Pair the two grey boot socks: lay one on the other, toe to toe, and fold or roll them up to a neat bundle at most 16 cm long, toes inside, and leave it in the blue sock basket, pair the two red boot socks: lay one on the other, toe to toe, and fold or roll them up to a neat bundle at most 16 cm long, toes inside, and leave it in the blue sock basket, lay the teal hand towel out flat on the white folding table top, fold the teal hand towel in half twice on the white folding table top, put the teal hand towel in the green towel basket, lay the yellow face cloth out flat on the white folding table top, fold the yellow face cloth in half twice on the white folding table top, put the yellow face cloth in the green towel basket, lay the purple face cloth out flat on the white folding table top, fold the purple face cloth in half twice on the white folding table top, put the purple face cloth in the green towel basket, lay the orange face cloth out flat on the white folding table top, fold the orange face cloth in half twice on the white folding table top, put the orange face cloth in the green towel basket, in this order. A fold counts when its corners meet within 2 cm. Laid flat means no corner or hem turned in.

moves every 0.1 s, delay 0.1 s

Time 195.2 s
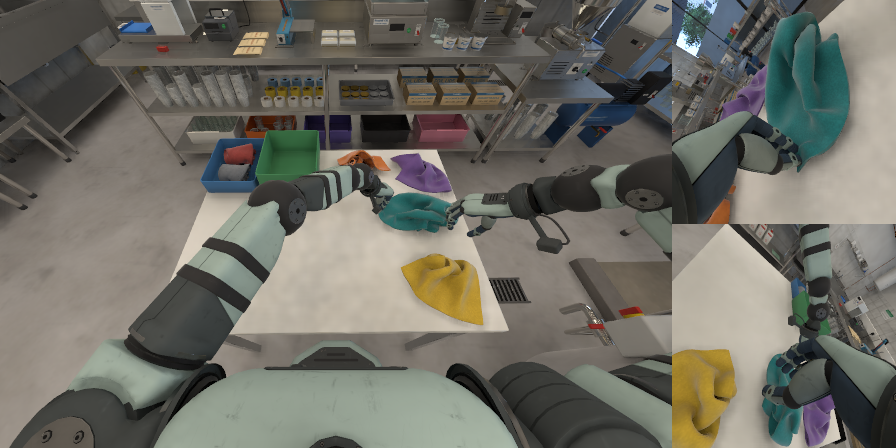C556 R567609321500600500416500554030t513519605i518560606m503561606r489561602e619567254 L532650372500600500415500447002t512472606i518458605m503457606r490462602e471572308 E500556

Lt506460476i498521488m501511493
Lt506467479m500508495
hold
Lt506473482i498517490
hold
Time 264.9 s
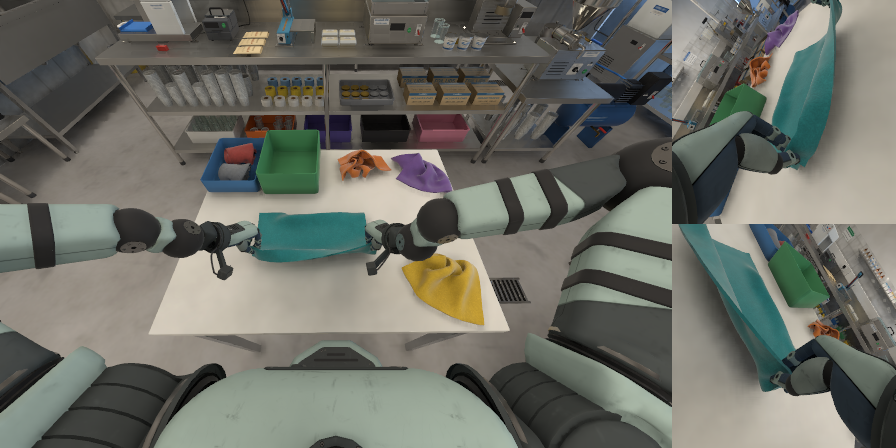C556 R520635323500600500462500592000t513536604i518543606m504540605r489539602e585548298 L441635323500600500444500417001t512469605i518456606m506454606r489462602e384540272 E500556

R501519479500497500500 L500519480
R501518481500498500500 L501518481
R500516484500498500500 L501516484
R501511489 L501511488
R501507492500499500500 L500506493
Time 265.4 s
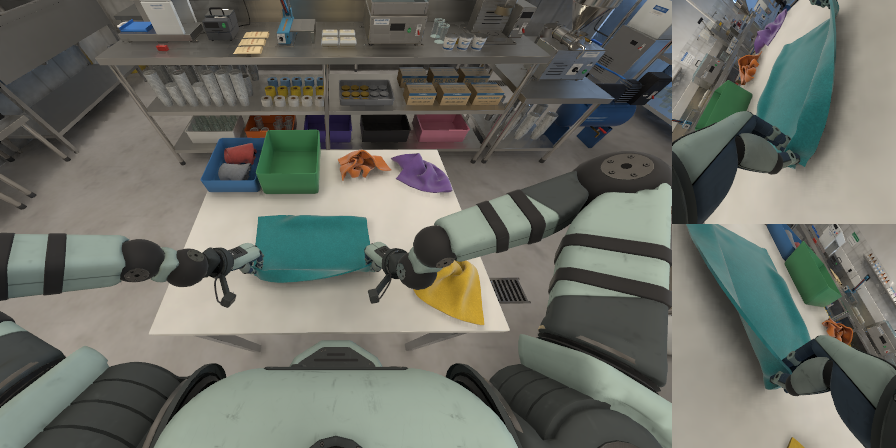C556 R520645314500600500458500591000t513537604i518543606m504540605r489539602e584556302 L441645313500600500443500418001t512469605i518456606m506454606r489462602e379548271 E500556

L501502496
L501500498
hold
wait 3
L500500500
hold
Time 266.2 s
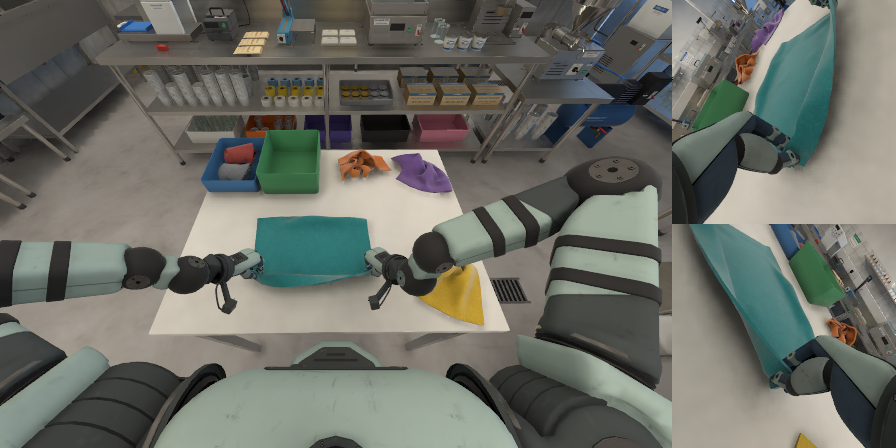C556 R520647312500600500457500590000t513537604i518543606m504540605r489539602e584557302 L441647312500600500443500418001t512469605i518456606m506455606r489462602e378550271 E500556

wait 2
L500499499
R500498500 L500498500
R500496501 L500495502
R500491505 L500490505
R500485509500501500500 L500485509
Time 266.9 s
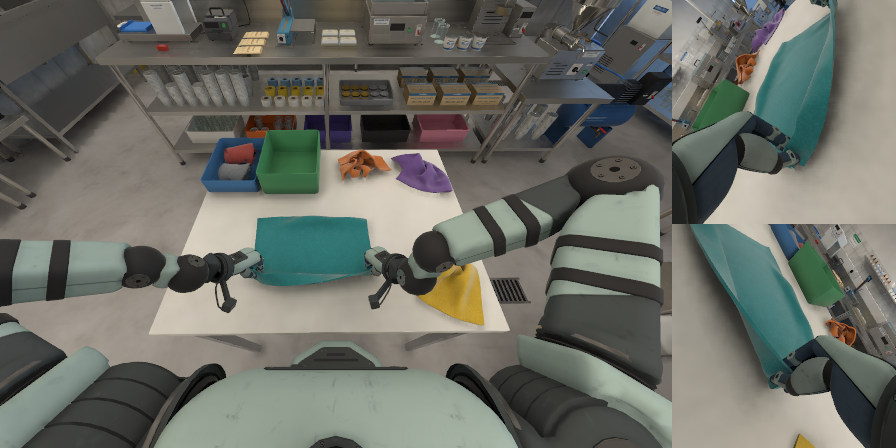C556 R520646313500600500457500590000t513537604i518543606m504540605r489539602e584557302 L441646312500600500443500418001t512469605i518456606m506454606r489462602e379550271 E500556

R500481513500502500500e504486494 L501481513500499500500
R500477516500502500500e504485492 L500477516
R500476518500503500500 L500476518
R500475519500503500500 L500475518500499500500
R499475519500502500500 L500475519
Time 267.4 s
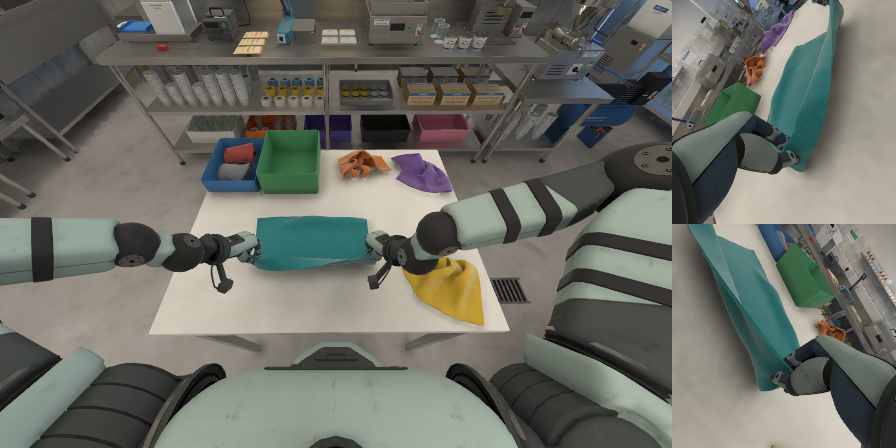C556 R520636320500600500461500592000t513537604i518543606m504540605r489539602e585549299 L441636320500600500444500417001t512469605i518456606m506454606r489462602e383540271 E500556

R500476519500502500500 L500476519500499500500
R500476520500502500500 L501476520
R500477520500503500500 L500477519500499500500e508490502
R500477520 L500477520501498500500e508491502
R499477520500502501500 L500478520e510490503
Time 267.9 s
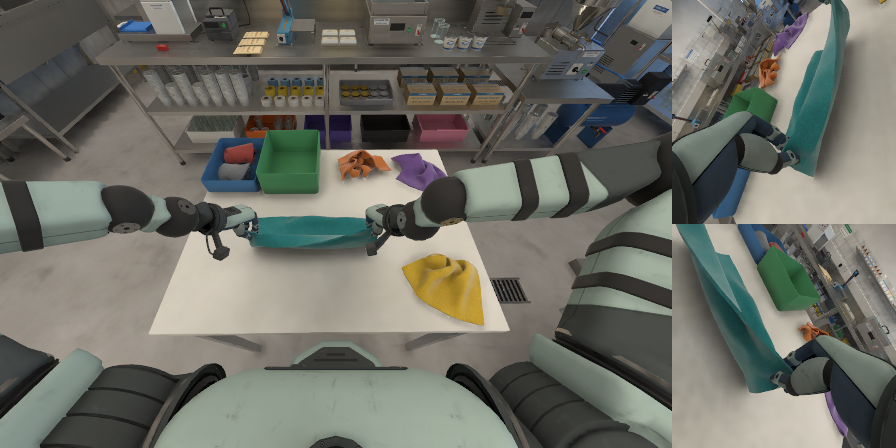C556 R520624331500600500465500594000t513537604i518543606m504540605r489539602e585541295 L441624331500600500445500416001t512469605i518456606m506454606r489462602e388532270 E500556

R500477521500503501500 L500477521e511490504
R500477522500503500500 L501477521500499500500e511491506
R500478522 L500478522e511492507
R500478522501502500500 L500478522500498500500e512493508
R500478522501503500500 L500479522
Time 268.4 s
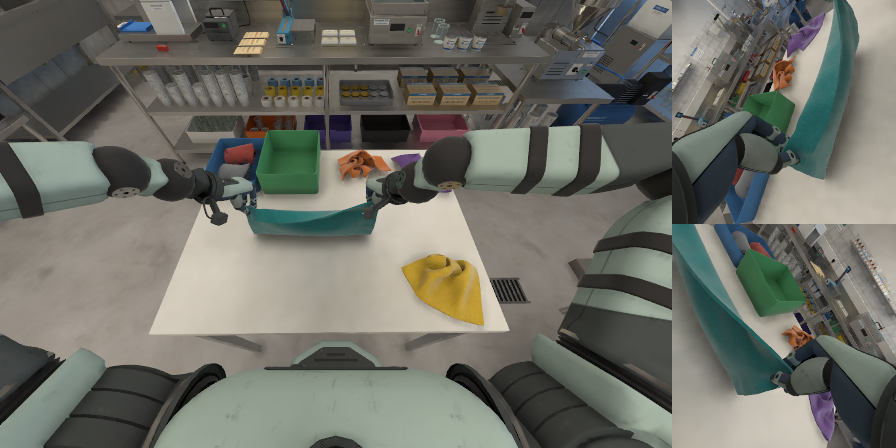C556 R520612343500600499469501595000t513536604i518543606m504540605r489539602e584537293 L441612342500600500447500415001t512469605i518456606m506454606r489462602e393528272 E500556

R500479522500503500500 L500479522
R500479522500503500500 L500479523501499501500
R500480523 L501480523
R500480523501502500500e488499505 L501480523500498500500
R500481524501503500500 L501481523
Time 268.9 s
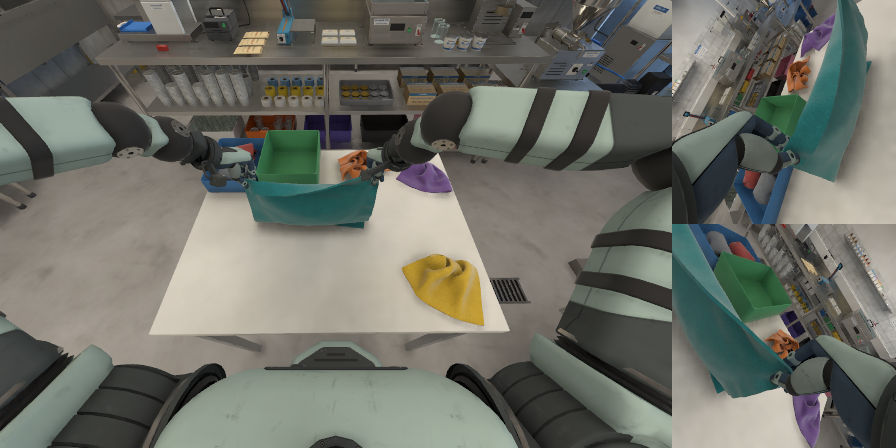C556 R520602355500600499473500596000t513536604i518543606m504540605r489539602e579533293 L441602355500600500449500414001t512469605i518456606m506454606r489462602e399524275 E500556

R500482524501503500500 L500481523500499500500
R500481524500503500500 L500481524501499500500
R500481524500502500500 L500482525
R500482525501502500500 L501483525500499500500
R500484524501502500500 L501484523500498500500
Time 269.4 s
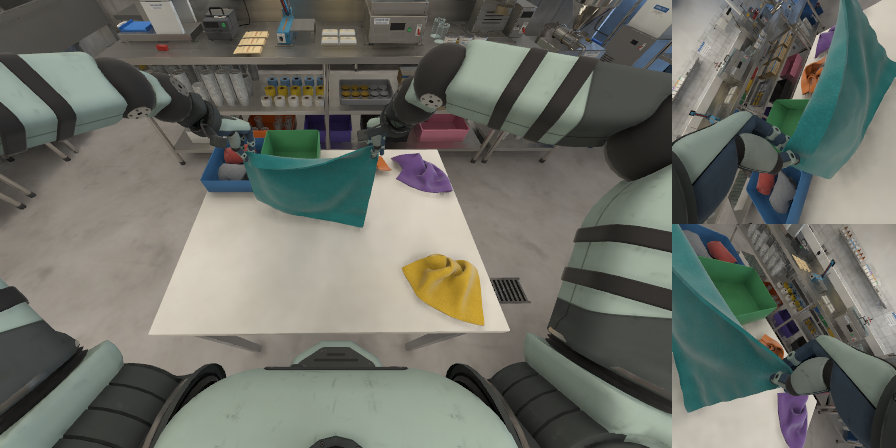C556 R520592368500600499478500598000t513536604i518544606m504540605r489539602e571532296 L441592368500600500451500413001t512469605i518456606m506454606r489462602e407523281 E500556

R500486521501502500500 L501486521
R500488516501502500500 L500488516
R500492510 L500492510
R501495505500501500500 L500495505
hold
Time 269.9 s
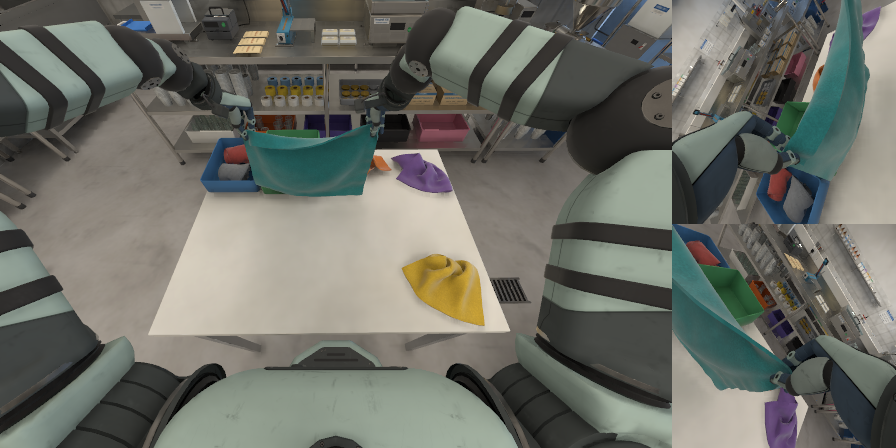C556 R519586378500600500481500598000t513536604i518544606m504540605r489539602e563531298 L441585378500600500453500412001t512469605i518456606m506454606r489462602e413524287 E500556

hold
hold
hold
hold
hold
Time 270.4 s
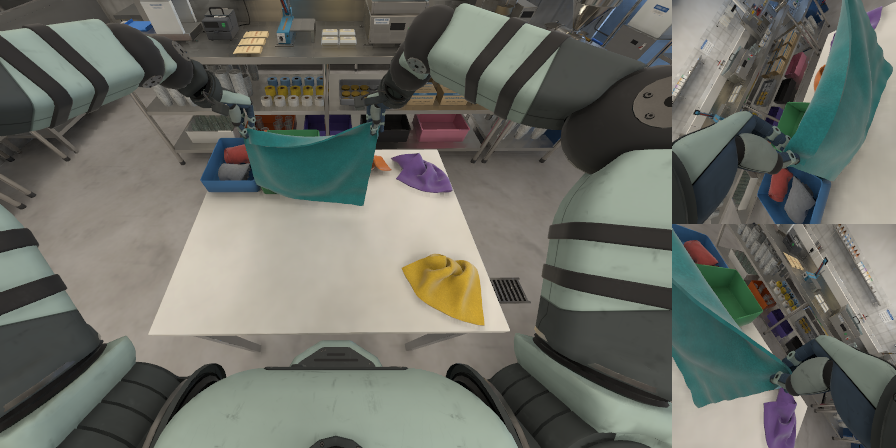C556 R519585379500600500482500598000t513536604i518544606m504540605r489539602e562531298 L441585379500600500453500412001t512469605i518456606m506454606r489462602e414524288 E500556

hold
hold
hold
hold
hold
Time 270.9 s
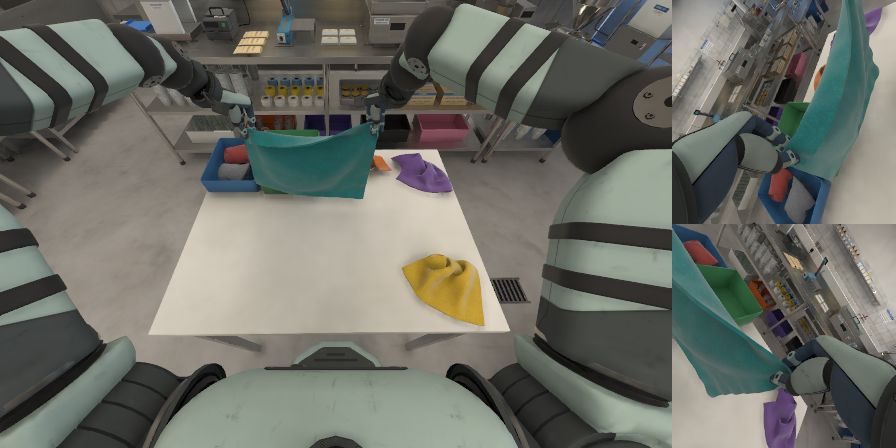C556 R519585379500600500482500598000t513536604i518544606m504540605r489539602e562531298 L441585379500600500453500412001t512469605i518456606m506454606r489462602e414524288 E500556

hold
hold
hold
hold
hold
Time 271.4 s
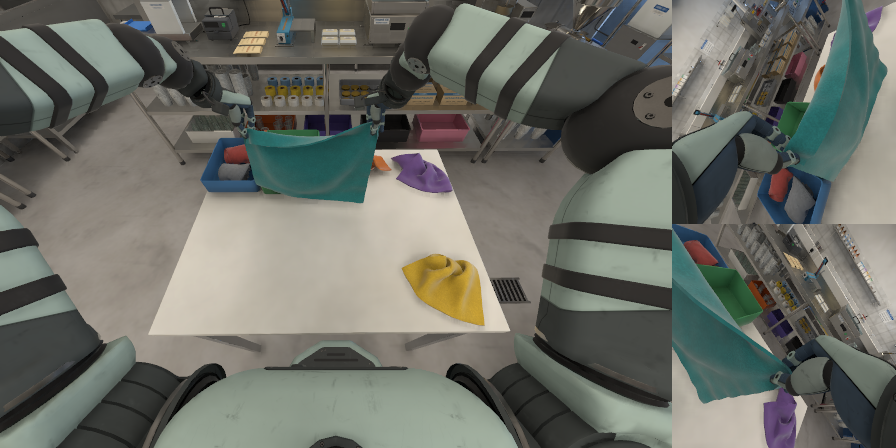C556 R519585379500600500482500598000t513536604i518544606m504540605r489539602e562531298 L441585379500600500453500412001t512469605i518456606m506454606r489462602e414524288 E500556

hold
hold
hold
hold
hold
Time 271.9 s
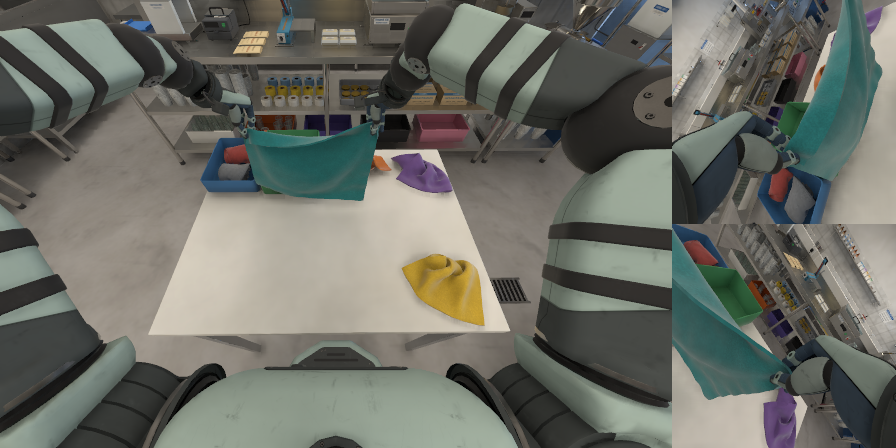C556 R519585379500600500482500598000t513536604i518544606m504540605r489539602e562531298 L441585379500600500453500412001t512469605i518456606m506454606r489462602e414524288 E500556

hold
hold
hold
hold
hold
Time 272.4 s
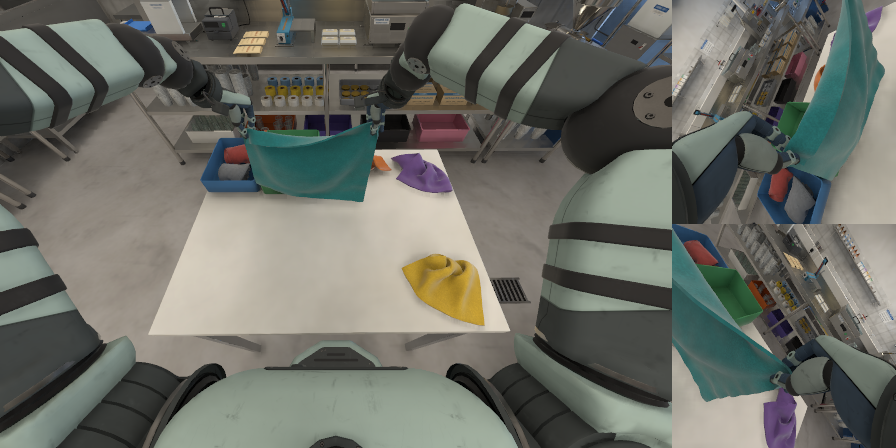C556 R519585379500600500482500598000t513536604i518544606m504540605r489539602e562531298 L441585379500600500453500412001t512469605i518456606m506454606r489462602e414524288 E500556

hold
hold
hold
hold
hold
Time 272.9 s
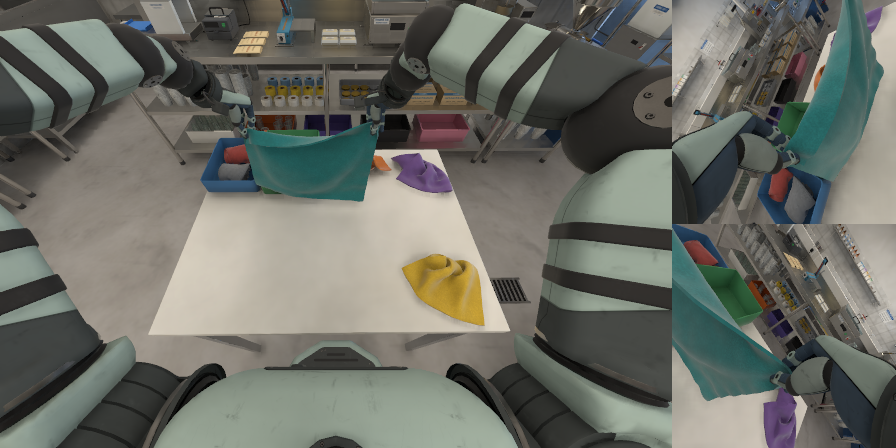C556 R519585379500600500482500598000t513536604i518544606m504540605r489539602e562531298 L441585379500600500453500412001t512469605i518456606m506454606r489462602e414524288 E500556

hold
hold
hold
hold
hold
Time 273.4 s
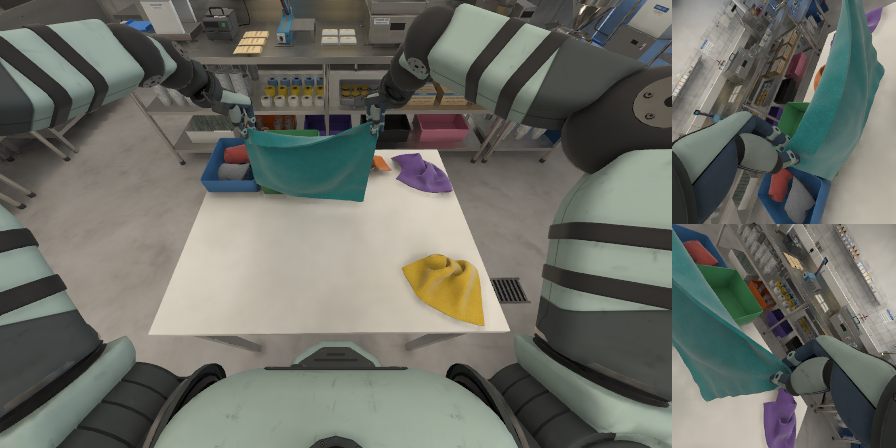C556 R519585379500600500482500598000t513536604i518544606m504540605r489539602e562531298 L441585379500600500453500412001t512469605i518456606m506454606r489462602e414524288 E500556

hold
hold
hold
hold
hold
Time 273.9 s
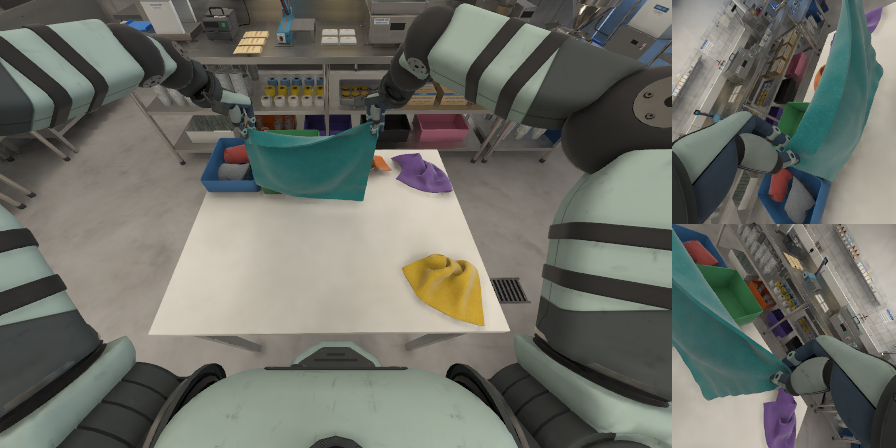C556 R519585379500600500482500598000t513536604i518544606m504540605r489539602e562531298 L441585379500600500453500412001t512469605i518456606m506454606r489462602e414524288 E500556

hold
hold
hold
hold
hold
hold
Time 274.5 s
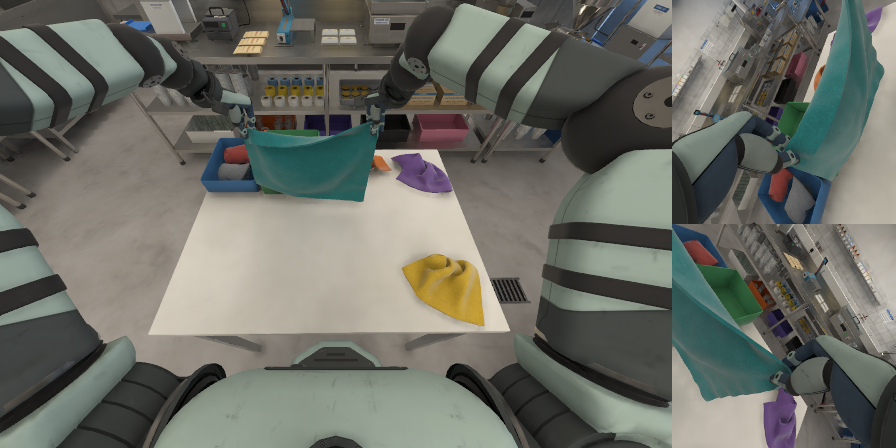C556 R519585379500600500482500598000t513536604i518544606m504540605r489539602e562531298 L441585379500600500453500412001t512469605i518456606m506454606r489462602e414524288 E500556

hold
hold
R500499496 L501499496500499500500
R500498492 L501498492500498500500
R501497486 L500496486500496500500
R502496481 L500496481500495500500
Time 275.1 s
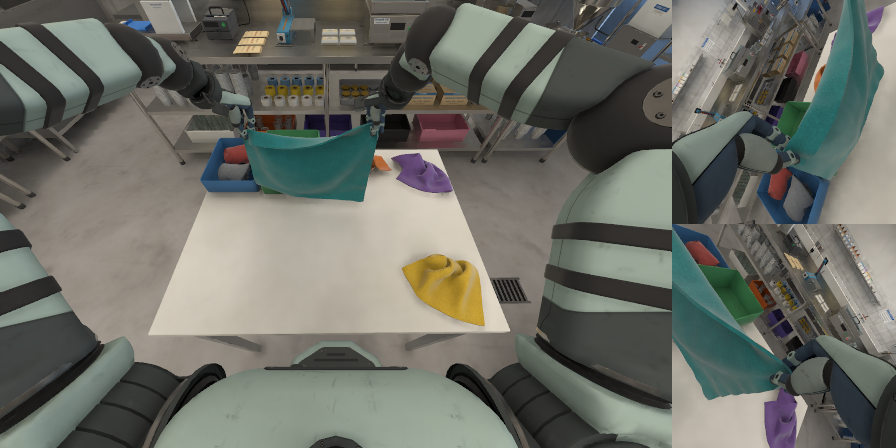C556 R519585377500600500482500598000t513536604i518544606m504540605r489539602e563531297 L441585377500600500455500411001t512469605i518456606m506454606r489462602e413524286 E500556

R502496476 L501495476500494500500
R501496473e513496493 L501496474500493500500
R501496472e513497493 L501496472500492500500
R501497473499501500500 L500497472500492501500
R501498473 L500498473500493501500
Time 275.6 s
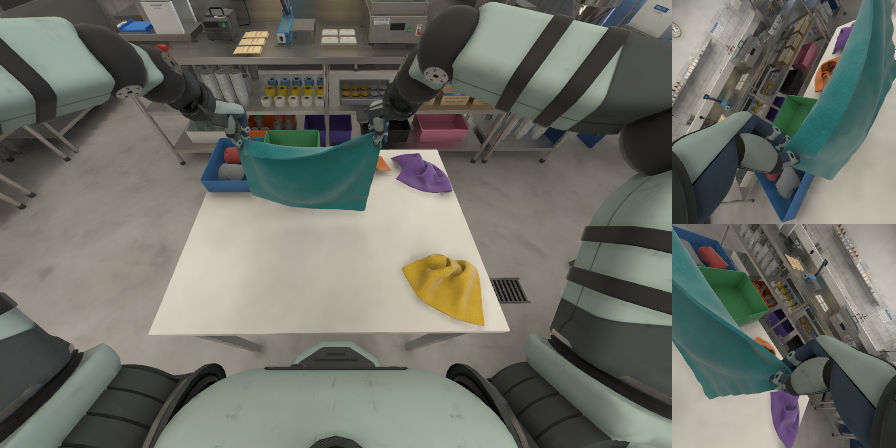C556 R520583365500600501482499598000t513536604i518544606m504540605r489539602e570528293 L441583365500600500466500406001t511469605i518456606m506454606r489462602e409518277 E500556

R501498472 L500498473499493500500e492495484
R501499472 L500498473499492500500
R501499472 L501499473500493500500
R501500472 L501500471500495500500
R501500470 L501500470e487502483
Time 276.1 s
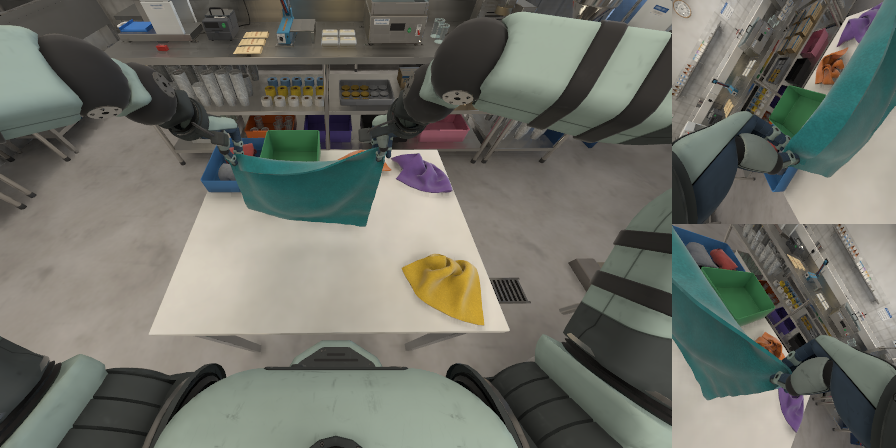C556 R520583351500600500482500598000t513536604i518544606m504540605r489539602e576525287 L441583351500600500479500402001t511469605i518456606m506454606r489462602e405515267 E500556

R501501468 L500500468e480508486
R500502467 L500501467e476513488
R501503467 L500503467e476516490
R501504468 L501503469e479517493
R501504472 L501504472e482516495
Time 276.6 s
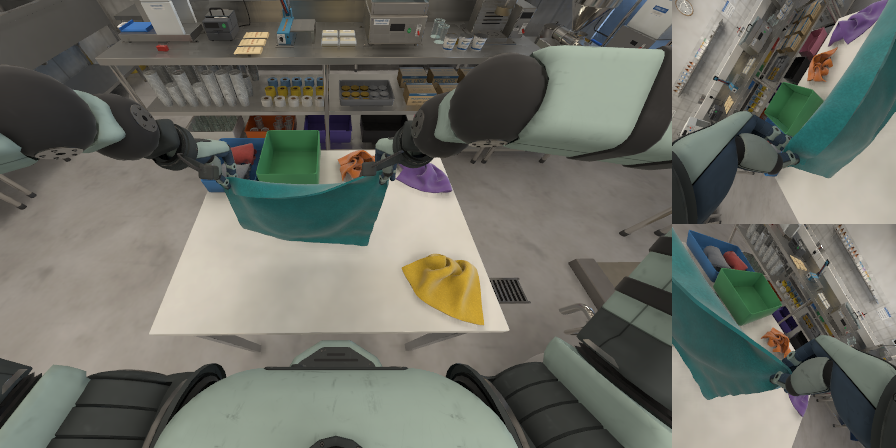C556 R520584335500600501482499598000t513536604i518544606m504540605r489539602e581523282 L441584335500600500480500402001t511469605i518456606m506454606r489462602e394520259 E500556

R501505476499500499500 L501505476500499501500e485514497
R501506482 L501506483e490512500
R501508488 L500509488e492510502
R501513493 L501516493e491512508
R501518495 L501523495e491515513
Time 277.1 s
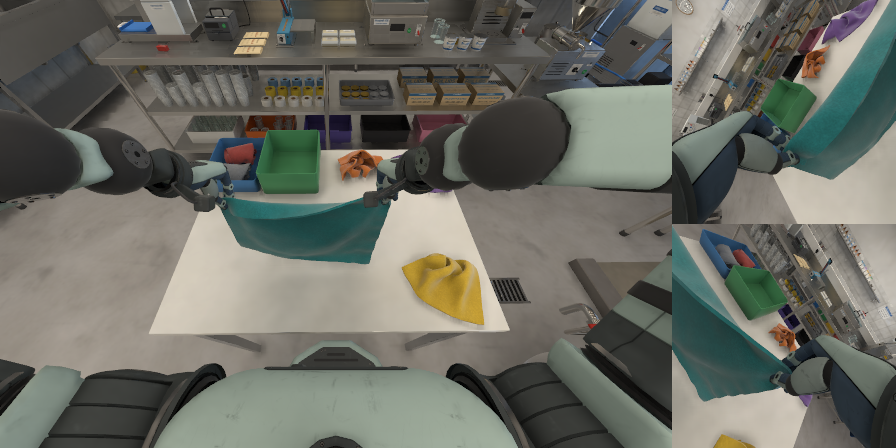C556 R520587326501600500482500598000t513536604i518544606m504540605r489539602e583522279 L441588325500600500480500402001t511469605i518456606m506454606r489462602e387527257 E500556

R500521497 L501528497e492517515
R500522499 L500528498e493517515
R501520504500501500500 L500523504
R501517511500502501500 L501518511500499500500
R500515519500503501500 L501515519500498500500
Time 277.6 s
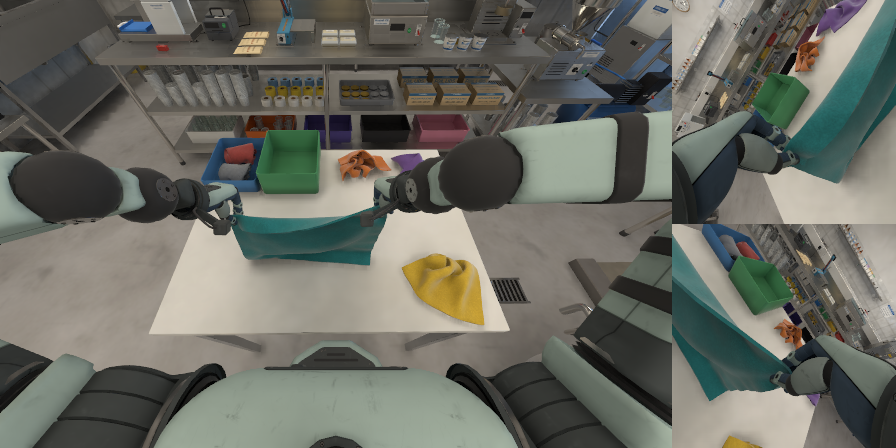C556 R520598326501600500483500599000t513536604i518544606m504540605r489539602e582525284 L441601326500600500481500402001t511469605i518456606m506454606r489462602e383535264 E500556

R500515523 L501515523500498500500
R501516523501502500500e495515517 L501515523
R501517519 L501516519501499500500
R500518517500501500500 L500518517501499500500
R500518515500501500500 L500518515500499499500
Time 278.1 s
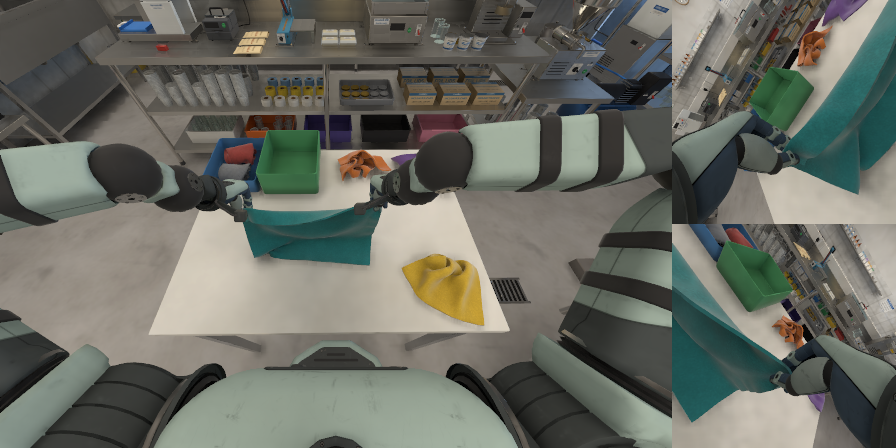C556 R520607337500600500486500599000t513536604i518544606m504540605r489539602e580531291 L441610337499600500484499401001t511469605i518456606m506454606r489462602e387536273 E500556

R500519515501502500500 L500519515500499499500
R500520515 L501519515501499500500
R500521515500501500500 L501519515501499500500
R500520515500501500500 L501519514
R501520515500502500500 L501520514500499500500
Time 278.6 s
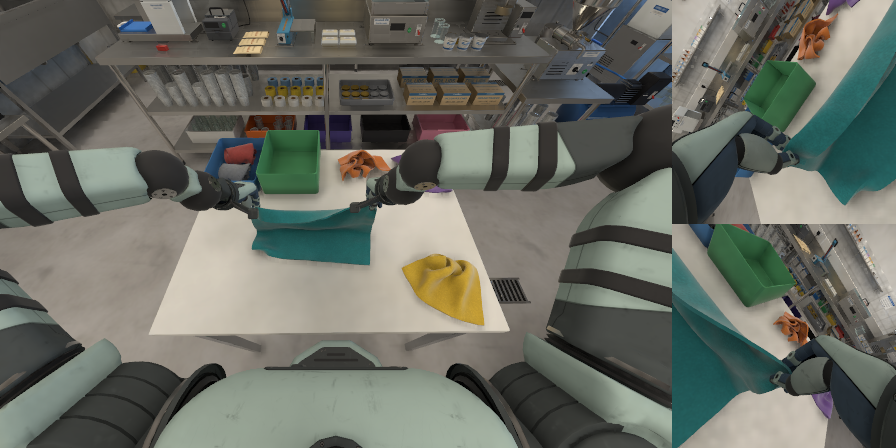C556 R520618346500600499488501599000t513536604i518544606m504540605r489539602e577538297 L441621346500600500485500401001t511469605i518456606m506454606r489462602e390540282 E500556

R500520514 L500520515
R500520515501501500500 L500519515
R500520515501501500500 L501517515501499500500
R500519516501502500500e495519510 L501517516
R501518516500503501500e494519510 L501517516
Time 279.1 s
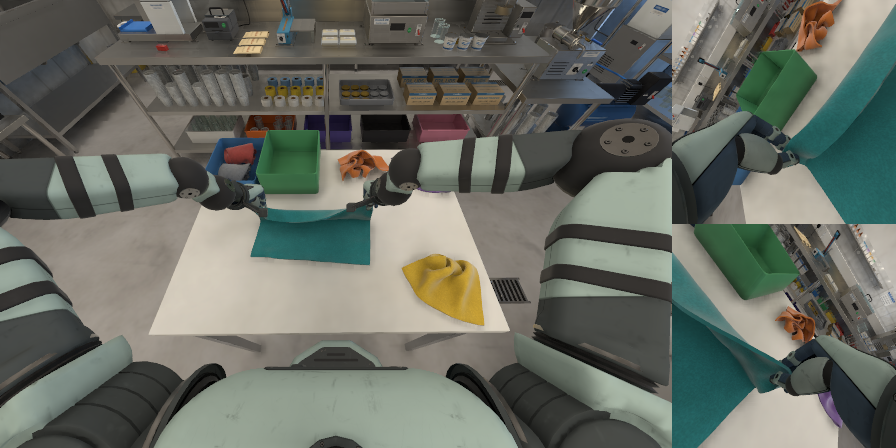C556 R520629355501600500491500600000t513536604i518544606m504541605r489539602e573545303 L441631354500600500487500401001t511469605i518456606m506454606r489462602e394545289 E500556

R500518517500503501500 L501516516
R500518517501503500500 L501515517
R500518517501503500500 L500516517500500499500
R500518517500503500500 L500515517
R500516516500503500500 L500513516
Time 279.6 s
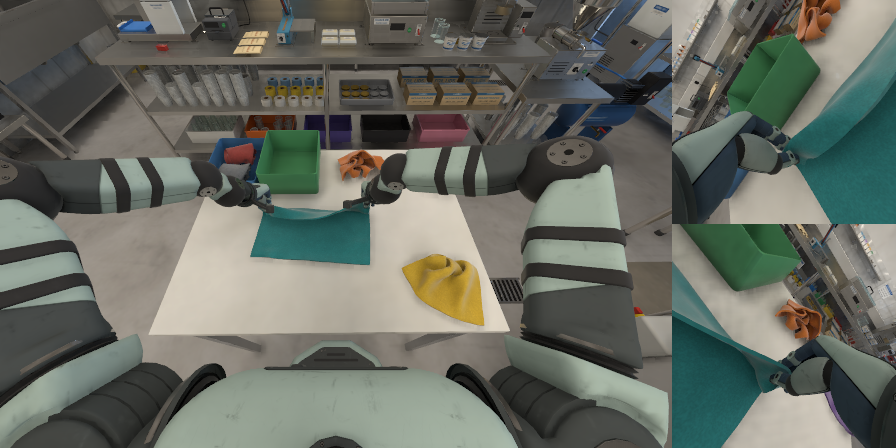C556 R520639364500600500496500600000t513536604i518544606m504541605r489539602e569553307 L441640364500600500487500401001t511469605i518456606m506454606r489462602e399551296 E500556

R500513514 L501511514
R500509509501502500500 L501508509
R501505505 L501504505
hold
hold
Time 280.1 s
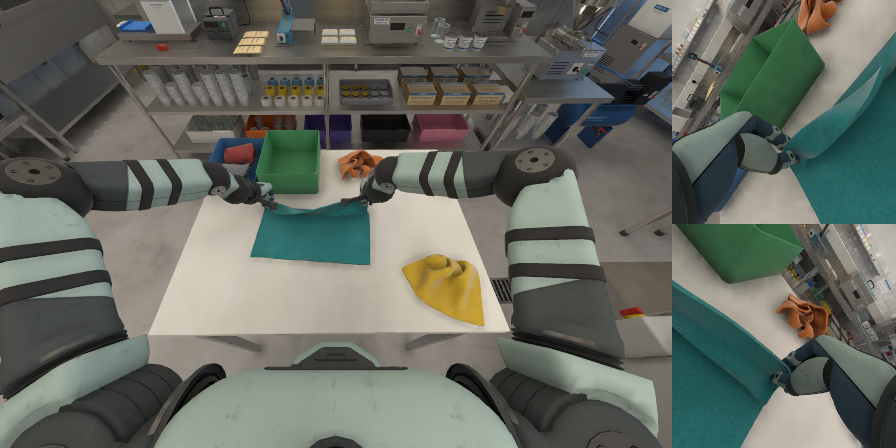C556 R520645370501600500500500600000t513536604i518544606m504541605r489539602e565559310 L441645369500600500487500401001t511469605i518456606m506454606r489462602e402555300 E500556

L500499499
hold
hold
hold
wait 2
R500496498 L501496498
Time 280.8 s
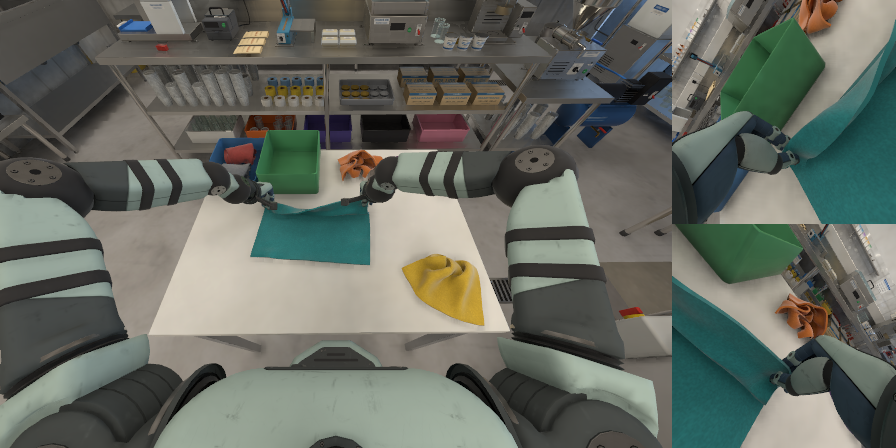C556 R520645370500600500500500600000t513536604i518544606m504541605r489539602e565559310 L441645369500600500487500401001t511469605i518456606m506454606r489462602e402555300 E500556

R500492496 L501491496
R501484494500499501500 L500483493
R501478491500498500500 L500477491
R501473488500498500500 L500472488500500501500
R500470486500498500500 L500470486
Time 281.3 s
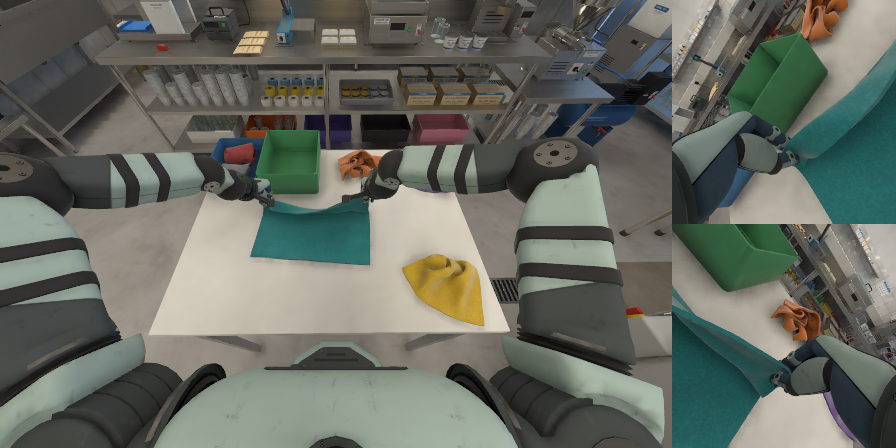C556 R519638367500600500498500600000t513536604i518544606m504541605r489539602e567555308 L441638367500600500487500401001t511469605i518456606m506454606r489462602e401551298 E500556

R501470485500498500500e510484491 L500469485
R501470484500498500500e511486491 L500469484
R501471482499498500500e510484490 L500470482
R501472480 L501472480
R501474478500498500500 L500474478
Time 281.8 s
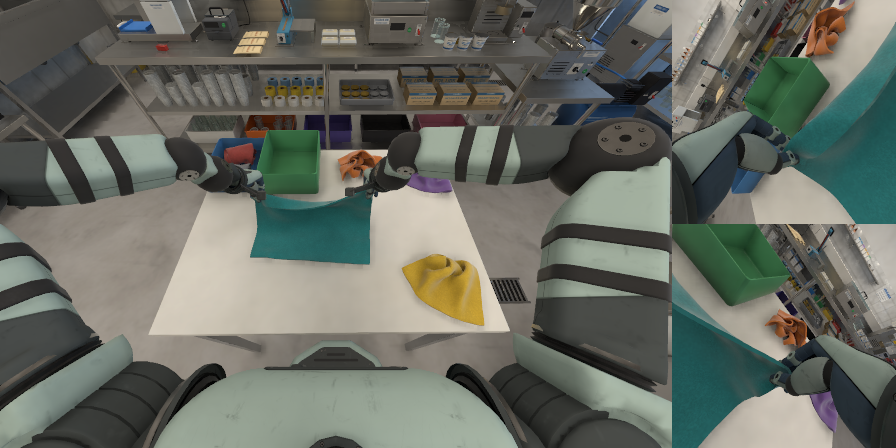C556 R520622359500600500494500600000t513536604i518544606m504540605r489539602e572545303 L441622359500600500487500401001t511469605i518456606m506454606r489462602e397542290 E500556

R501474477 L500474477e491491483
R501475475500499500500 L501474476
R501476474499499500500 L501475475
R501475475499498500500 L500475475
R501474476500498500500 L500474476
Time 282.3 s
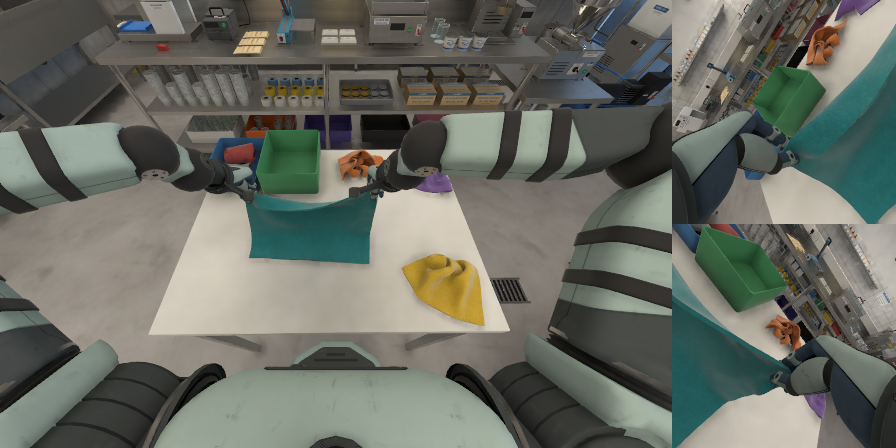C556 R520609347499600500491500600000t513536604i518544606m504540605r489539602e576536296 L441609347500600500487500401001t511469605i518456606m506454606r489462602e392536280 E500556

R500473478500498500500 L500473478
R501472479 L501472479
R500472481500498500500 L501471481
R501471483e506489486 L501471483
R501473485499498500500 L501473485
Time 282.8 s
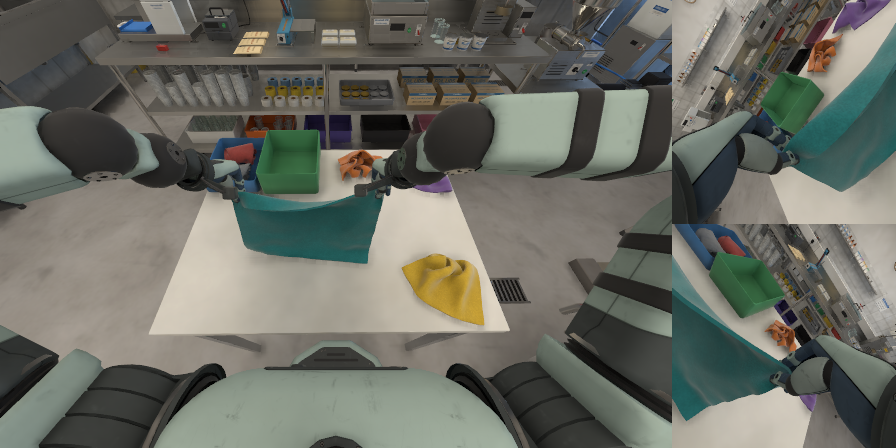C556 R520595337499600501487499599000t513536604i518544606m504540605r489539602e580527288 L441594336500600500486500401001t511469605i518456606m506454606r489462602e389530269 E500556

R501476487e503488485 L501476488500500501500e498497492
R501482491500499500500e500488486 L500483491e498501498
R500489494e499491490 L500489495e498502500
R500495497e499496495 L500494497e500501501
L501498499
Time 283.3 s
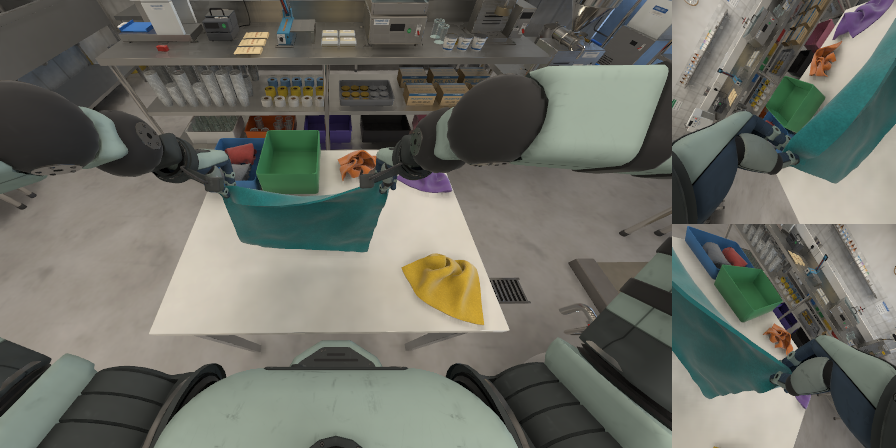C556 R520585332499600500486500599000t513536604i518544606m504540605r489539602e581522281 L441585332500600500486500401001t511469605i518456606m506454606r489462602e388529265 E500556

hold
hold
hold
hold
hold
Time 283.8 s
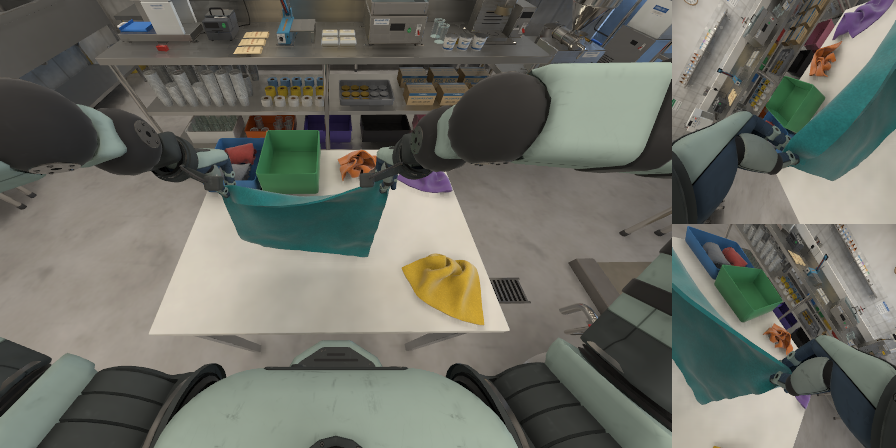C556 R520585332499600500486500599000t513536604i518544606m504540605r489539602e581521280 L441585332500600500486500401001t511469605i518456606m506454606r489462602e388529265 E500556

B495500500
B482500500
B467500500
B458500500
B459500501
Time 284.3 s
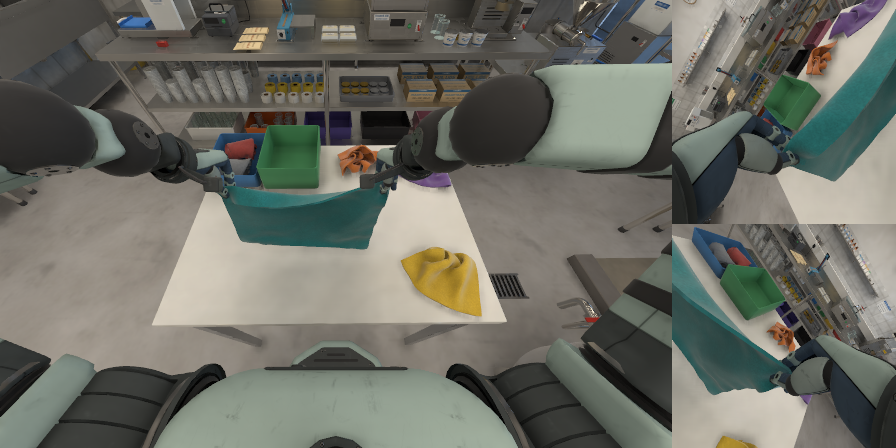C556 R520586331499600500486500599000t513536604i518544606m504540605r489539602e581521279 L441585330500600499486499401001t511469605i518456606m506454606r489462602e387529264 E500556

B471500501
hold
hold
hold
hold
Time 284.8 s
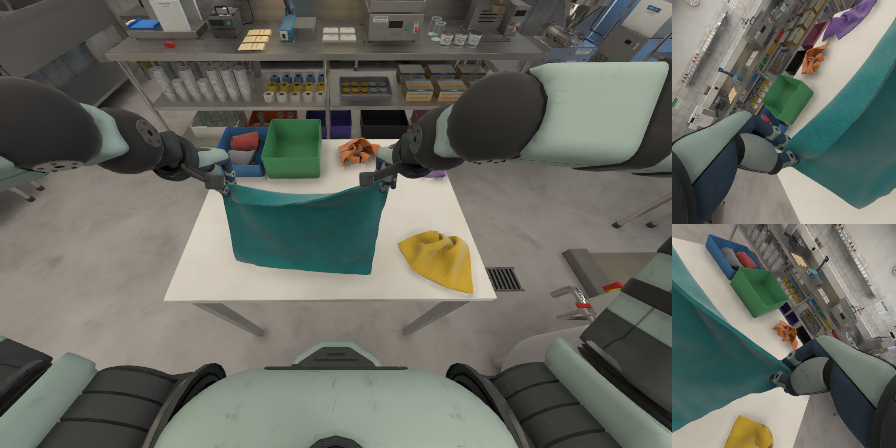C556 R520585333499600500486500599000t513536604i518544606m504540605r489539602e581521280 L441585332500600500486500401001t511469605i518456606m506454606r489462602e388529265 E500556

hold
hold
hold
hold
hold
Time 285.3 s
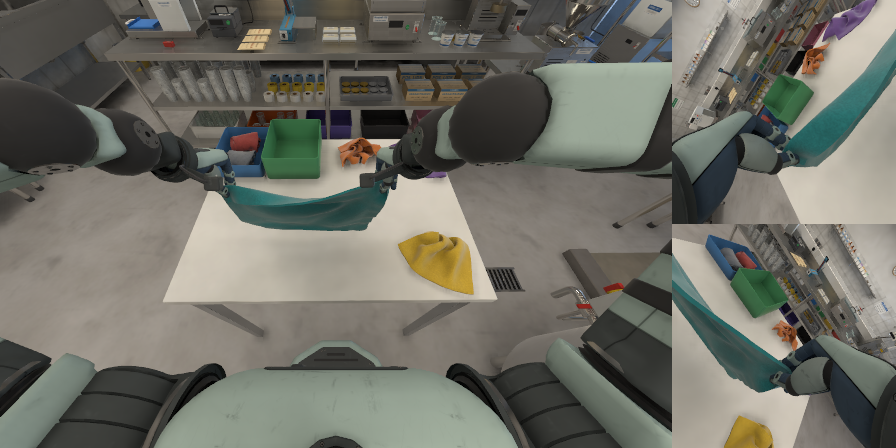C556 R520585332499600500486500599000t513536604i518544606m504540605r489539602e581521281 L441585332500600500486500401001t511469605i518456606m506454606r489462602e388529265 E500556

hold
hold
hold
hold
hold
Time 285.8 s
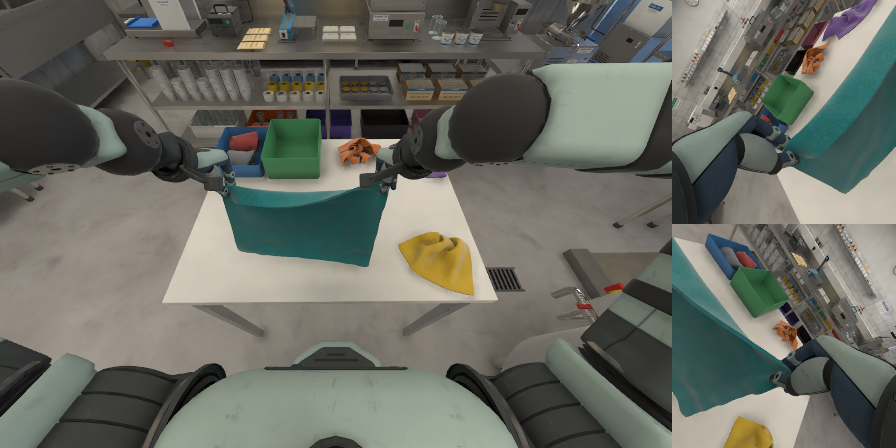C556 R520585332499600500486500599000t513536604i518544606m504540605r489539602e581521280 L441585332500600500486500401001t511469605i518456606m506454606r489462602e388529265 E500556

hold
hold
hold
hold
hold
